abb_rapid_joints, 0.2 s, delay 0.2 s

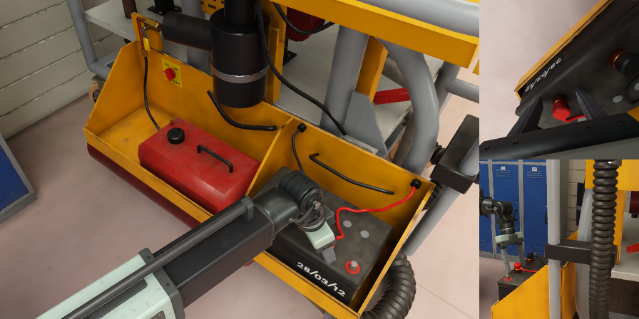R joints -32 170 -6 -70 18, 720 391 188, 34 9 -94, -26 97 0, 66. Torso joints 240. Camera 468 -83 1008, 8 68 -72, 99 -11 0
MoveAbsJ [-32.2,169.6,-6.0,-70.5,18.2], vmax, fine, tool0;
g_MoveTo 65.8;
Set_torso [239.9];

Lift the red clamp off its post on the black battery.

MoveAbsJ [-32.2,109.0,-5.1,-70.2,14.1], vmax, fine, tool0;
